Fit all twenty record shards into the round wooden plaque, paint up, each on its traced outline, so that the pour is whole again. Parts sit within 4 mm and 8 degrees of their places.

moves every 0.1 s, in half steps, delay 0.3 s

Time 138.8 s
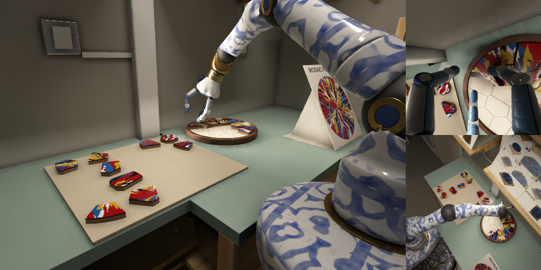C519 R490554470457590510590543501063t500460647i534520646m466520647e544470391

R415498410529474485500
R416500409529474485500
R418500410529474482500
R416500412529476482500
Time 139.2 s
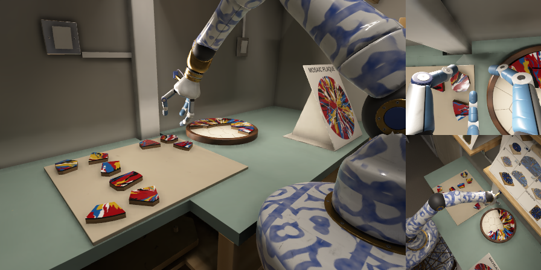C519 R472552451464590523591530527066t500459647i535520646m464520647e534459375

R415500410527476481500
R416500412527476478500
R418502413527476478500
R416506412527476478500
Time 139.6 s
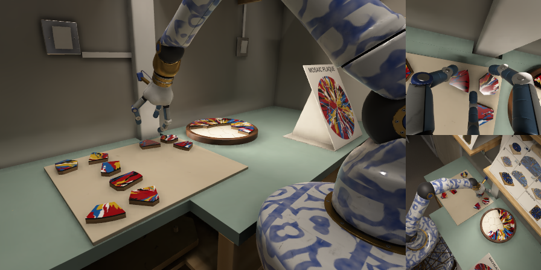C519 R454552431470588536586509550066t500459647i535520646m464520647e521457356

R420516417527478478500
R427526424524480478500
R444536442518484483500
R463540459513490490500
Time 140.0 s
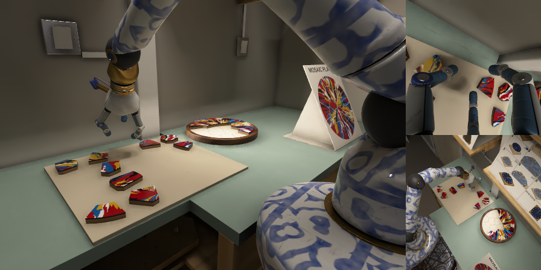C519 R436554412476584549575484564066t500459647i535520646m464520647e508464337

R482526481506496495500
hold
R502500501
hold
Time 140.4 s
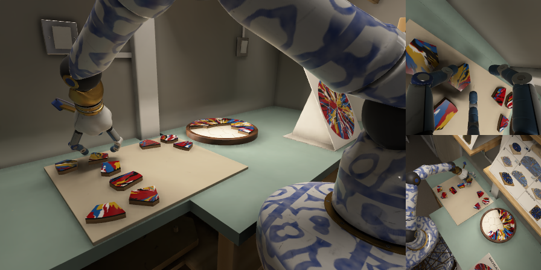C519 R427561402480581555568471568066t500459647i535520646m464520647e500474328

R500502500
R499508502
R499516502
R499516502
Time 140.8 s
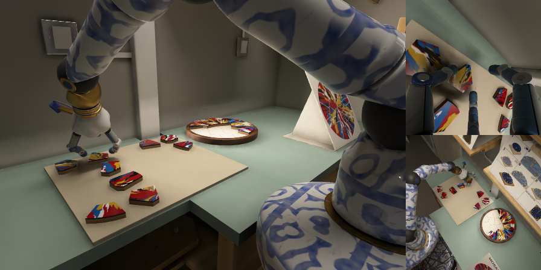C519 R427561402480581555568471568066t500459647i535520646m464520647e500474328

R499512502
R500508500
hold
hold
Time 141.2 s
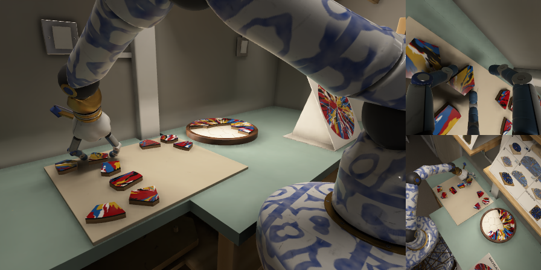C519 R427565403480581555568471568066t500459647i535520646m464520647e499476328

hold
Rt500506500i495497500m505497500
R500500500t500511500i491494500m510495500
Rt500512500i490494500m511494500
Rt500502500i499499500m502499500
Rt500502499i498499499m504496498
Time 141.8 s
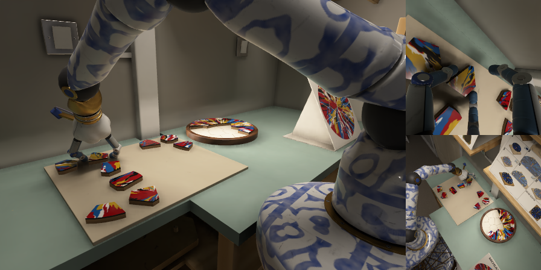C519 R427565403480581555568471568061t500462647i533519646m466519647e499476328

Rt500503498i497499498m505494497
Rt500507498i493496498m508493497
Rt500508498m506494498
hold
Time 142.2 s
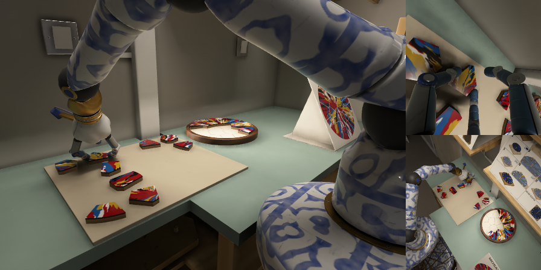C519 R427565403480581555568471568050t500466647i528516646m471518647e499476328

R500498500m505493498
R500484500m505492498
R502472501
R510472507500504500500
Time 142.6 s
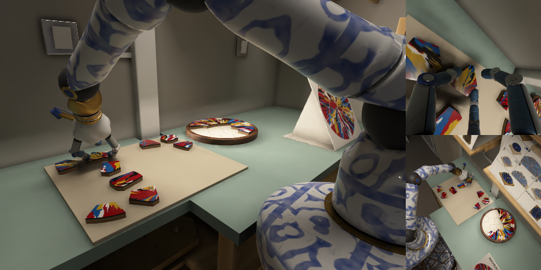C519 R427565403480581555568471568044t500468647i521512644m472519646e499476328

R519476515500508500500
R538478529500518500500
R560478543500528500500
R578482556500536500500
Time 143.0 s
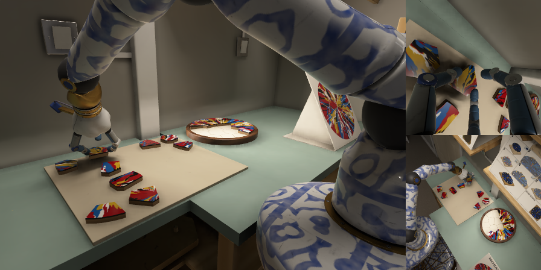C519 R428560404481581556569471566044t500467647i521512644m472518646e501473328

R589490568500540500500m504491498
R594496571500542500500e503498530
R596498573500544497500
R594498571500544497500
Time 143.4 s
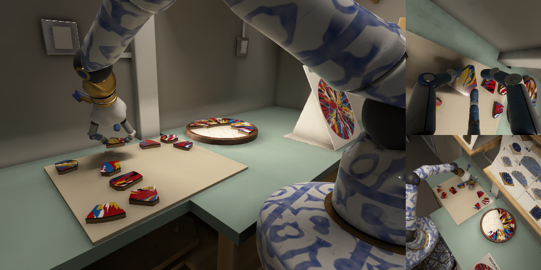C519 R442556414493581558582471549044t500467647i521512644m472518646e503471330

R594500571501544498500
R592500570500542500500
R592498570500542500500
R596500573501544498500
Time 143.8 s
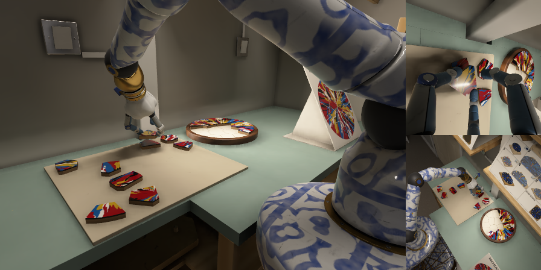C519 R464556431513581557594471520044t500467647i521512644m471518646e502472339

R593500573501542498500
R593500573500542500500
R596498573500542500500
R596498573501542498500
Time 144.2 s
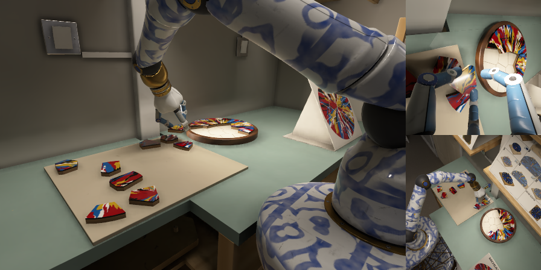C519 R485556447531581550595471488044t500467647i521512644m471518646e503477351

R593500573501542498500
R588504569500540500500
R581508562500536500500
R562508547500528500500
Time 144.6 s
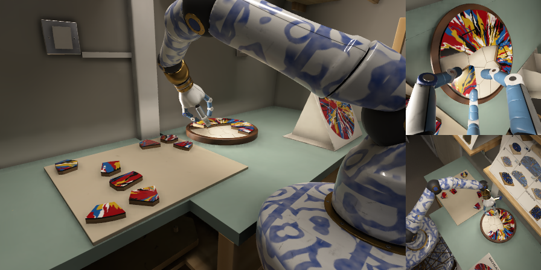C519 R507556463546581537586471458044t500467647i521512644m471518646e507485369

R543510533502518501500
R522506517503508500500
hold
R500498500500500500500
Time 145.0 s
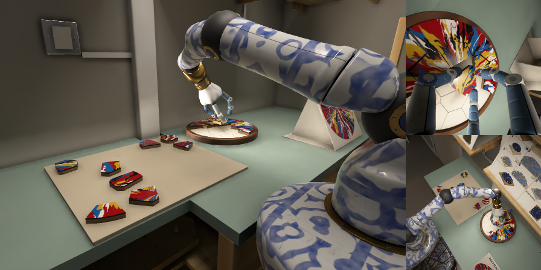C519 R523557475553581524573470438044t500467647i521512644m471518646e515493384

hold
R500500500
hold
hold
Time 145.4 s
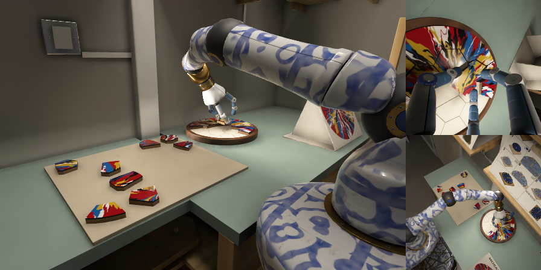C519 R524558476554581523571471436044t500467647i521512644m471518646e515494385

R497506500502502501500
R493510502502504501500
R495512504
R499510502
R503506502
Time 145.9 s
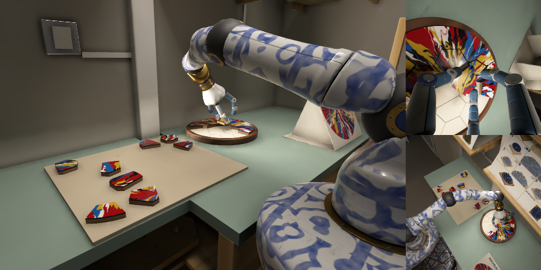C519 R524559476554581523571471436044t500467647i521512644m471518646e515495386

R505502504
R505500506
R505500506
hold
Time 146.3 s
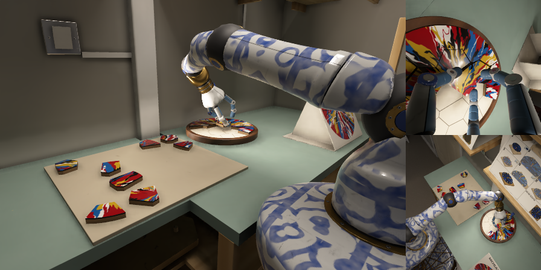C519 R524561477554581523570471435044t500468647i521512644m471518646e516497387

R500500500
hold
hold
Rt500505499m504494499
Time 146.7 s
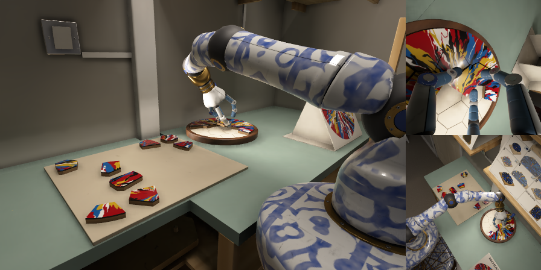C519 R524561478554581523571472435044t500468646i521512644m471518646e516497387

Rt500502500m501498500
R501498498t500499500m499500500
Rt500498500i501501500m499500500
Rt500498499i502501500m499501499
Rt500498499i503502500m498501499
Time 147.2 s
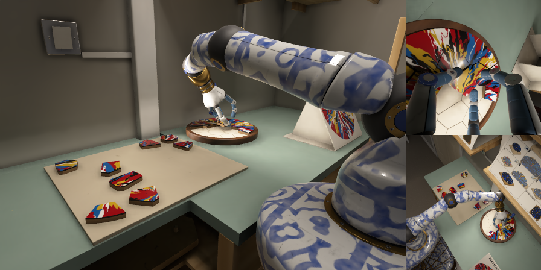C519 R524560478554581523571472435046t500467647i521512644m470518647e516497387

Rt500494500i508505501m495502500
Rt500495500i510506501m497501500
Ri509505502
Rt500497501
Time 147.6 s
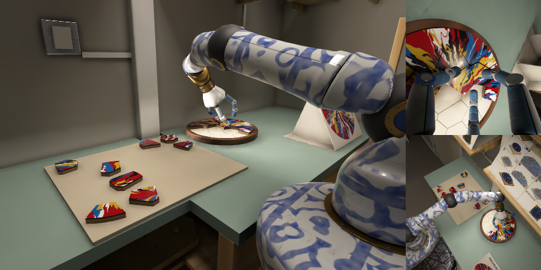C519 R524560478554581523571471435052t500464646i524514645m467520646e516497387

R499498502i503502501
R500486500
R500476500
R500480500
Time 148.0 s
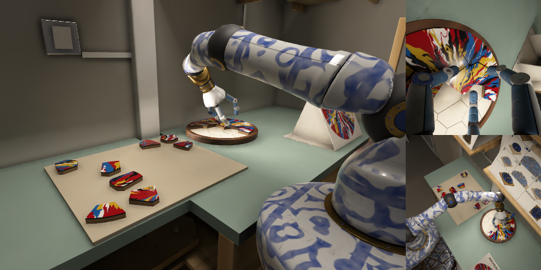C519 R524560478554581523571472435062t500460647i533519646m466520646e516497387

Rt500501500i501500500
hold
hold
R492494494493488500500t500498499i503502500m498501500
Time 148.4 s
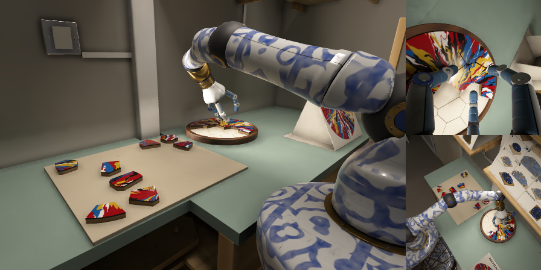C519 R524557478554581523571471435063t500460647i534520646m466520646e517495387

R481488485480474500500
R467484477470458500500t500498500i502501500m498501500
R461484473463446499500
R454486468460438500500
R451490468459434501500
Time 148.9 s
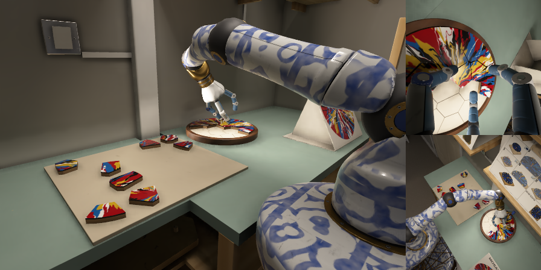C519 R521555475551583522579465449067t500458646i536521646m465521646e517491385

R451492468459430501500
R453494467460430503500
R453496467465430503500
R453498467466428505500
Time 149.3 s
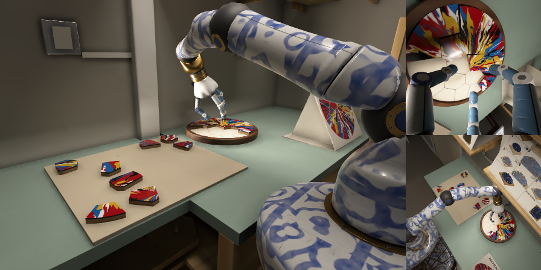C519 R511553468542589518590457504068t500458647i536521646m464521646e517485383

R453500467468426506500
R451498468470426507500
R451498468472426507500
R453500467476426509500
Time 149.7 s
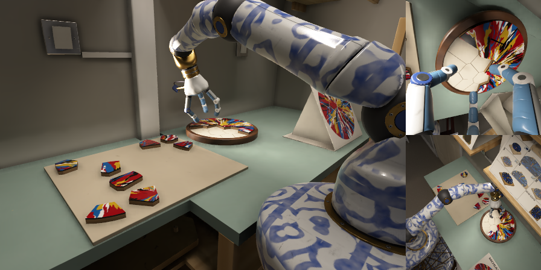C519 R500552461531594514572467561068t500458647i536521646m464521646e519480381

R453502467477424510500
R451504468479422511500
R453514467482424511500
R454520468484424511500
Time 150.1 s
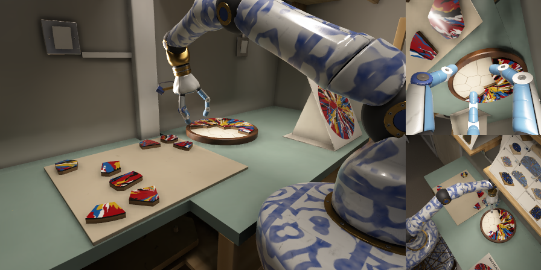C519 R489552453519598509526486596068t500458647i536521646m464521646e521476380

R456524469488428513500
R458532473490434513500
R469536479493448510500
R479534484495464506500
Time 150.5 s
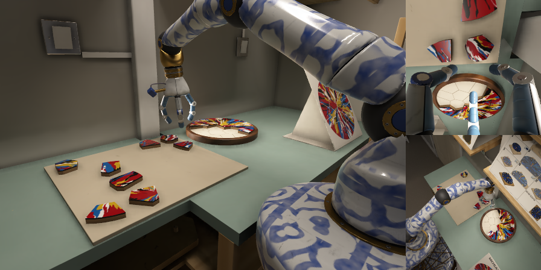C519 R478556446508600504468499595068t500458647i536521646m464521646e522475381

R489520492496482505500
R497506498
hold
hold
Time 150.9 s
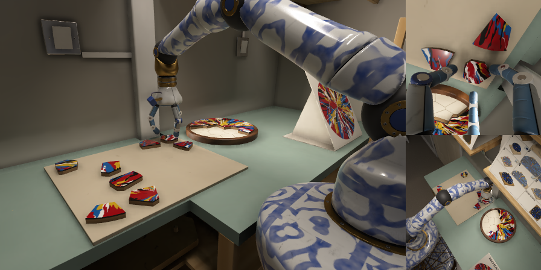C519 R471563441501600500438500578068t500458647i536521646m464521646e522477382

R500502507502498501500
R500506513
R501510508
R500512503
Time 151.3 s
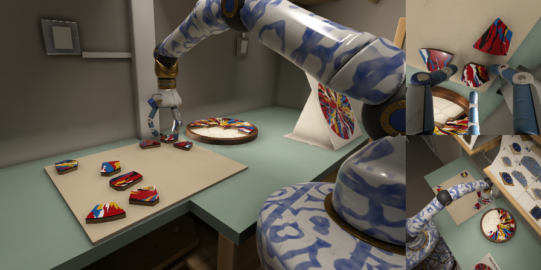C519 R471563441500600500437500578068t500458647i536521646m464521646e522477382

R500514500
R500514500
R500510500
hold
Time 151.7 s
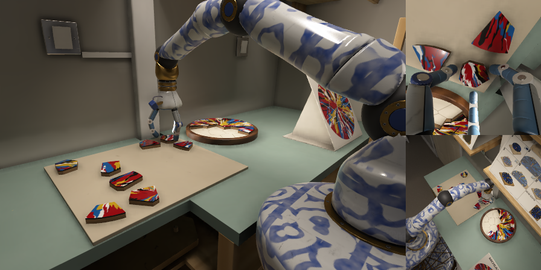C519 R471566443500600500436500577068t500458647i536521646m464521646e522479383

hold
R500498500
Rt500503500i498499500m502499500
Rt500505500i496498500m504498500
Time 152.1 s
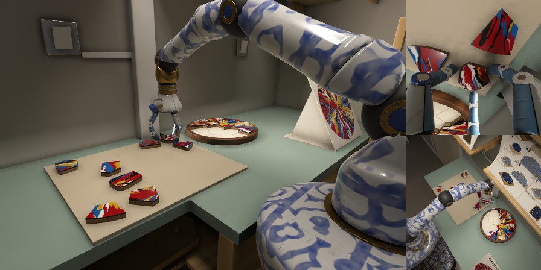C519 R471568443500600500436500577068t500458647i536521646m464521646e522480384

Rt500505500i496498500
Rt500505500i496498500m504498500
Rt500505500i496498500m504498500
Rt500505500i496498500m504497500
Rt500501500i500500501m500499500
Rt500504499i496497499m504498499
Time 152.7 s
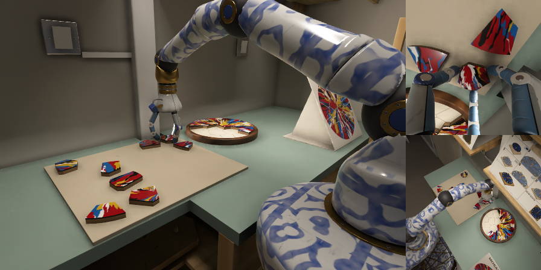C519 R471568443500600500436500577058t500464647i532519647m468519646e522480384

Rt500506498i492495498m507496498
hold
R500498500t500507498m507496498
R500484500
R502470501
R507472500500506500500i492495498
R514480505500516500500
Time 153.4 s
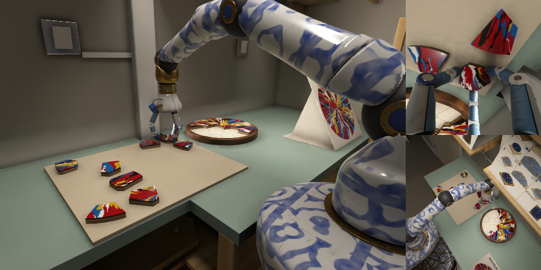C519 R471566443499600500436500577054t500466647i531518647m470518646e522479383

R527484511500532500500
R544482515500548500500
R557482521500562500500
R566486522498572499500
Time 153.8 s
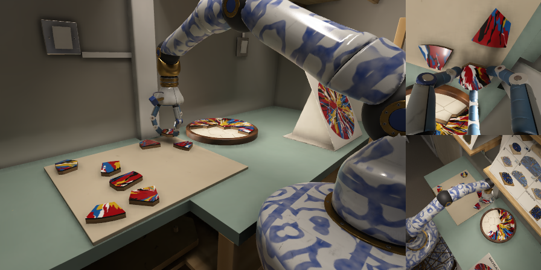C519 R474561444499600500447499585054t500466647i531518647m470518646e524476383

R569490525498576499500
R569494525500576500500
R569498525500576500500
R569500525500576500500
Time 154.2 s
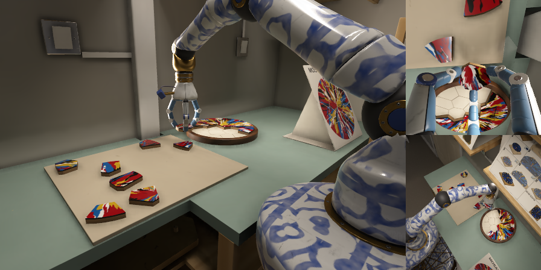C519 R488558449500600500498500600054t500466647i531518647m470518646e528471382

R569500525501576498500
R569500525501576498500
R567502524500576500500
R567504524500576500500
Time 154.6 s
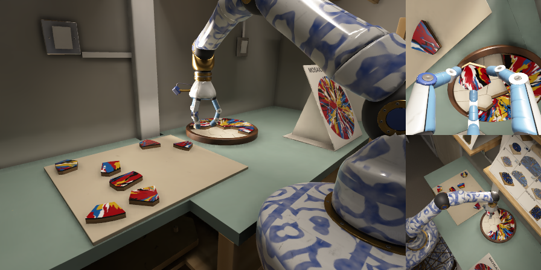C519 R503558455500600501554500584054t500466647i531518647m470518646e532468383

R565504524500572500500
R559506522500564500500
R544506515501550498500
R530506510501534498500
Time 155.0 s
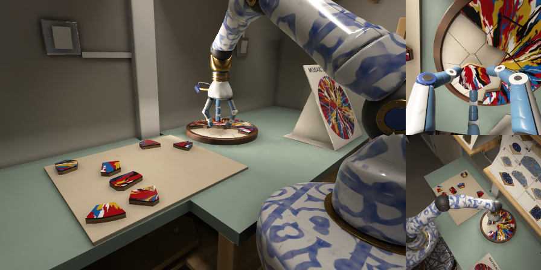C519 R518559461500600500591500540054t500466647i531518647m470518646e535469385

R516504505500516500500
hold
R500500500500500500500
hold
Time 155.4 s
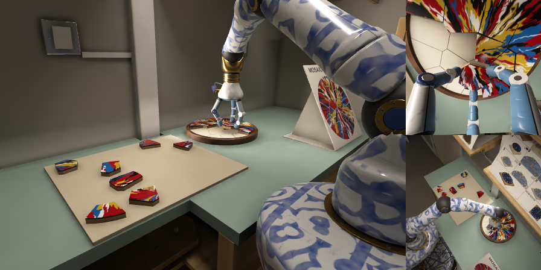C519 R526560463500600501599500514054t500466647i531518647m470518646e536470387

Rt500506499m508497499
hold
R500502500501502498500
R500504500
R500508497500502497500
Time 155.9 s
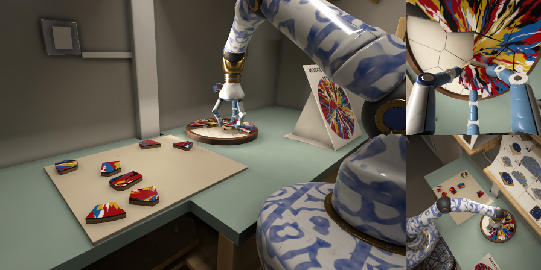C519 R526560463500600501599500514054t500466647i531518647m470518646e536470387

R501510498
R502508501
R502502504
R505500506
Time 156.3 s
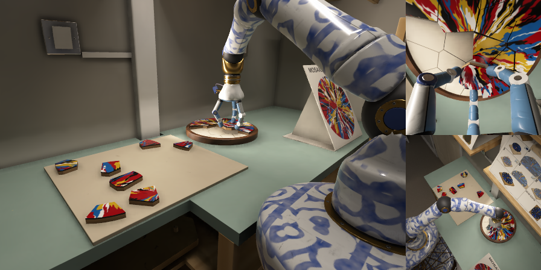C519 R526562463502600501599498512054t500466647i531518647m470518647e535471387

R508500506
hold
hold
hold
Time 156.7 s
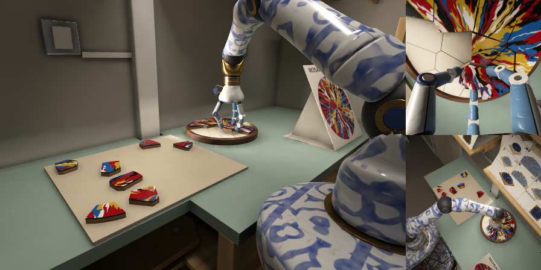C519 R526563464502600501599498512054t500466647i531518647m470518647e536472388

hold
Rt500503499i496497499m504498499
Rt500499500i499500500m501500500
Ri501501500m499501500
Rt500499500i501501500m498501500
Rt500498500i502501500m498501500
Rt500497500i502501500m497501500
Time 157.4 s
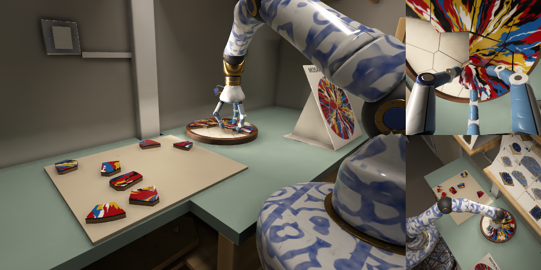C519 R527563464502600501599498512056t500465647i532519647m469519647e536472388

Rt500495500i503502500m496502500
Ri502501500m497501500
hold
hold
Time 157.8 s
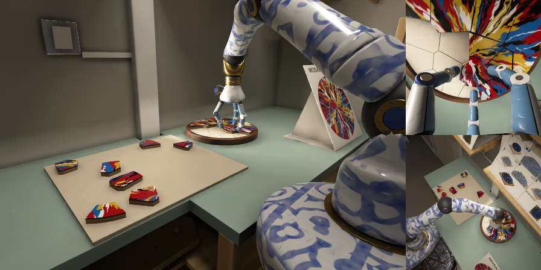C519 R527563464502600501599498512062t500462647i534520647m467520647e536472388

R500492500
R500476500
R500474500
hold
R500498500
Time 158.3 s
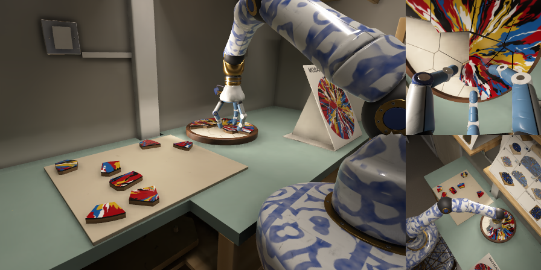C519 R527561464502600501599498512065t500460647i535520647m465521647e536471388

hold
hold
R485490486500490500500t500505500i495497500m505497500
R467482470500480500500t500504499i495497499m505497499
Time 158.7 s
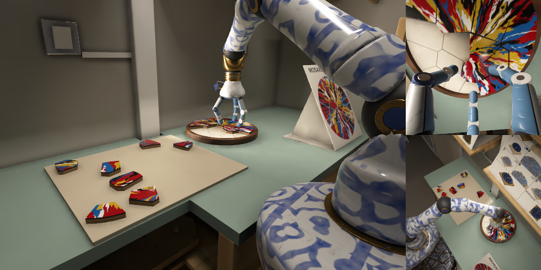C519 R527559464502600501599498512065t500460647i535520647m465521647e536470387

R448480453500470500500t500502500i498499500m502498500
R433482439499462502500t500502499i497498499m502498499
R425488430499456502500t500506499i494496498m506496498
R422494428497454500500t500501500i498499500m502499500
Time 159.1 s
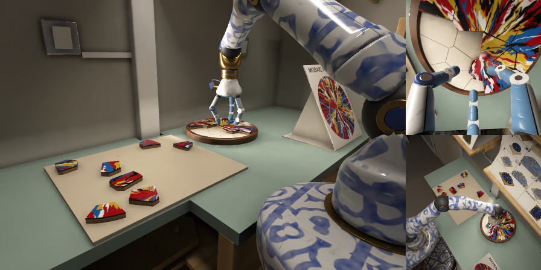C519 R520556458501600501597498526057t500463646i531518647m469518647e534466382

R420500430497454500500t500504499i495497499m505497499
R422506431497454500500t500498501i503502501m497502501
R425516433499456502500
R432528438500460500500i503502501m497502501
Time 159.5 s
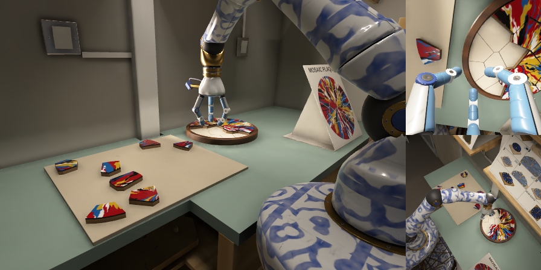C519 R503554442500600501582499557049t500466646i528516646m472516646e531460372

R448536453500470500500
R464538468499478502500
R482524484
hold
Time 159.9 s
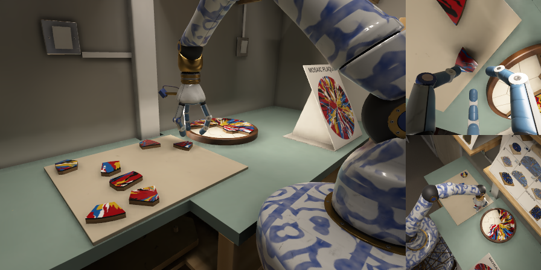C519 R488560429500600501561499579054t500465647i530518647m470517647e526459367

R500500500500500500500
hold
hold
R502508501
R503518502
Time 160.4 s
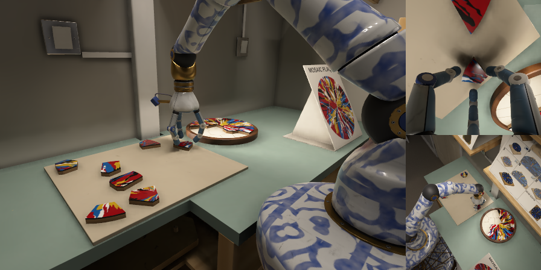C519 R486563427500600500557500582054t500465647i530518647m470518647e525461367

R502518501
R500514500
R500508500499500502500
hold
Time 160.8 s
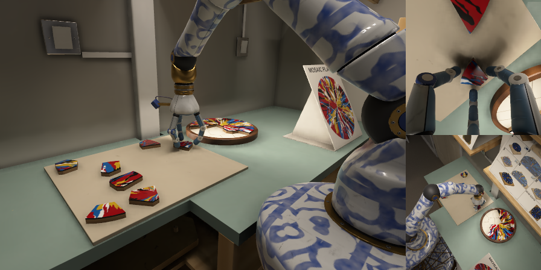C519 R486566427500600500557500582054t500465647i530518647m470518647e524462368

R500500500500500500500
R500500500
Rt500503500i498498500m502499500
Rt500506500i496497500m504497500
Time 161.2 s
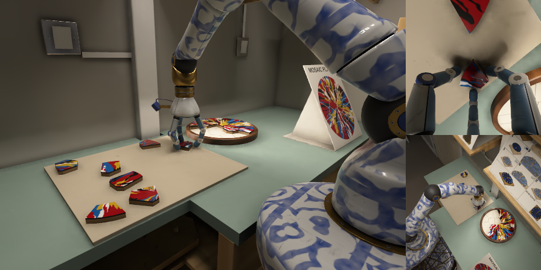C519 R486568427500600500557500582054t500465647i530518647m470518647e524462369

Ri496497500
Rt500506500i495498500m504498500
Rt500506500i495498500m505498500
Rt500506500i495498500m504498500
